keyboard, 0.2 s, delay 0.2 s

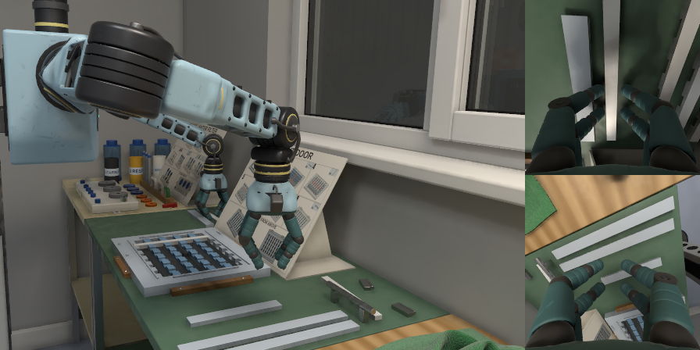R 19 286 801, 0 100 0, -100 0 -9, 22, tips 19 -19 131, 19 19 131, -19 19 131, -19 -19 131. L -146 406 1524, 0 100 0, 88 0 47, 21, tips 19 19 131, 19 -19 131, -19 -19 131, -19 19 131. Base. Camera 421, 0 18 98, 100 -3 0

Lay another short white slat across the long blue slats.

L> x11 thumb 0 -2 0 index 0 1 0 middle 0 1 0 ring 0 -1 0
